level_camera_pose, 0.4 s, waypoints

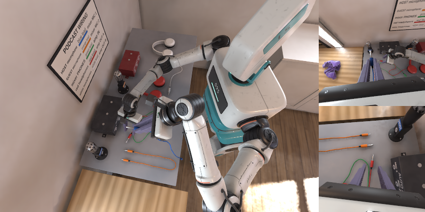R -192 996 334, -14 95 -29, -90 1 44, 46. L -83 610 215, -61 79 5, 8 0 100, 13. Base. Camera 1854, -1 89 45, 100 1 0
R452749333486595471410501544046 L479652304439579505508500600013 B500500500

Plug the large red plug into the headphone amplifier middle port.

R452749334486595471410500544046 L478654302442581503506500600000
